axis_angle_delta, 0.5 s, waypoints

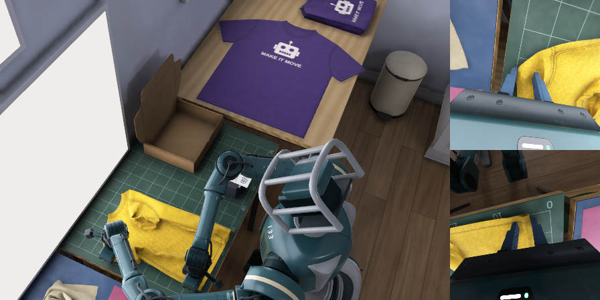R 296 167 14, 0 -1 -100, -4 100 -1, 27. L 597 212 18, 18 1 -98, 4 -100 0, 33. Base. Camera 12 729 1579, 23 -56 -79, -89 -45 6

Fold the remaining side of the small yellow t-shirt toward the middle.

right position: 0.0 -0.8 -0.2; gripper: 1.2
left position: 0.0 -0.7 -0.1; gripper: 1.3
base: 0.0 0.0 0.0
